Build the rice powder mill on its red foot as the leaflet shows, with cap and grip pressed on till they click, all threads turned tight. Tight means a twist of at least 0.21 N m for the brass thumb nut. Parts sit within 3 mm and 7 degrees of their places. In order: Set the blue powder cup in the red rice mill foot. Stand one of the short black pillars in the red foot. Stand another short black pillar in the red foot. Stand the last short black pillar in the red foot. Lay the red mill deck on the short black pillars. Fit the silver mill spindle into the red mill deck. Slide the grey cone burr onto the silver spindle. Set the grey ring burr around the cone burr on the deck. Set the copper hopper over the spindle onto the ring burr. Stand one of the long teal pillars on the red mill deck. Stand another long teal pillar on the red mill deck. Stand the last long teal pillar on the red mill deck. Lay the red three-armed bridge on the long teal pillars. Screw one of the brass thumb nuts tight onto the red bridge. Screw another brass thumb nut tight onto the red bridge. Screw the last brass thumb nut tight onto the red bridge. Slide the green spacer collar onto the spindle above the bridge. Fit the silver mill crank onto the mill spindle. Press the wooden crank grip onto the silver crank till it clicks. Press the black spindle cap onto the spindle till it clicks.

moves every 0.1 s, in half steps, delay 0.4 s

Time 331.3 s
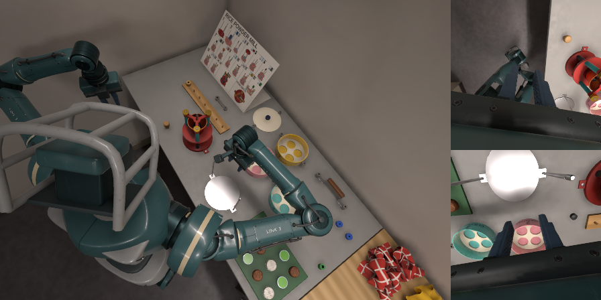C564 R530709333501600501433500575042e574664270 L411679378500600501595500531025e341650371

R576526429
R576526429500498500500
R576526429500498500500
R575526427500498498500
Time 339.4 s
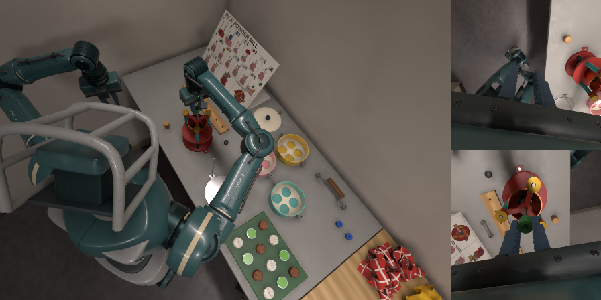C564 R486695388499600499416499446019e533654332 L411679378499600501595500531025e341650371

R502506502500500498500
R502512502
R500514502
R500516500
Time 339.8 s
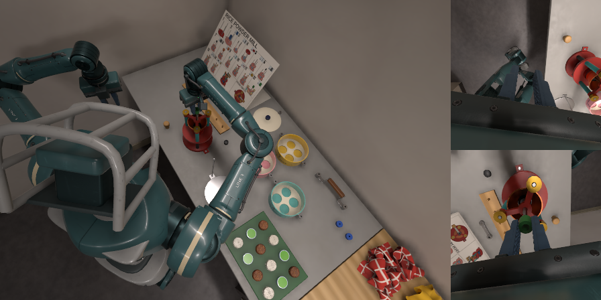C564 R486696388499600500416499445019e533654332 L411679378499600501595500531025e341650371

R500518500
R500526500
R500532500
R500538500
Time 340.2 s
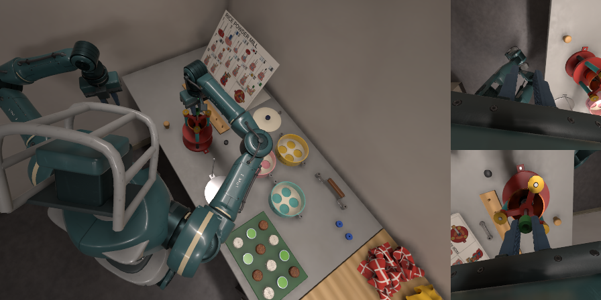C564 R486698388500600499416500445019e533656332 L411679378499600501595500531025e341650371

R500540500
R500532500
R500520500
hold
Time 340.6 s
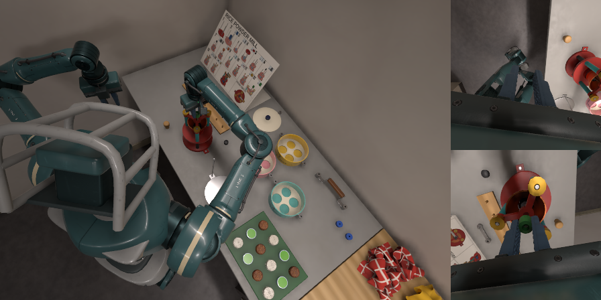C564 R486705388500600499416500445019e534659332 L411679378499600501595500531025e341650371

hold
hold
R500500500500500500511
hold
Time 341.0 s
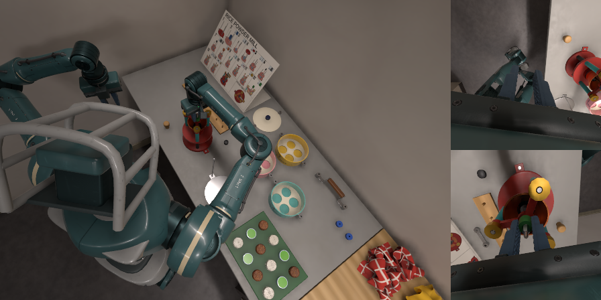C564 R486710388500600499416500445019e534661332 L411679378499600501595500531025e341650371

hold
hold
R500486500
R500460500
R504436499500502500500
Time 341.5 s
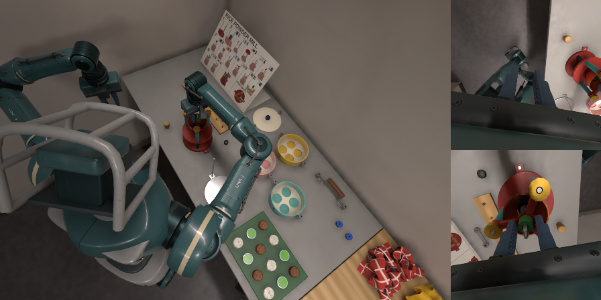C564 R486710388500600499416500445030e534661332 L411679378499600501595500531025e341650371

R510420500
R531434503500502500500
R559470505500504500500
R586506504500508500500
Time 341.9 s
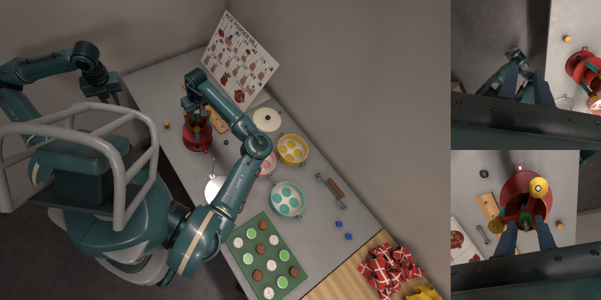C564 R487702388500600499416500446030e534657332 L411679378499600501595500531025e341650371

R600530506500508500500
R604540505500508500500
R604540505500508500500
R606540507500508500500
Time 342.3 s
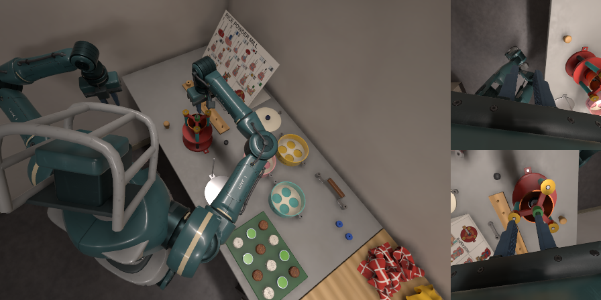C564 R498695389500600500414500449030e539654328 L411679378500600501595500531025e341650371

R606540507500508500500
R606542507500508500500
R605540507502508500500
R604540505500508500500
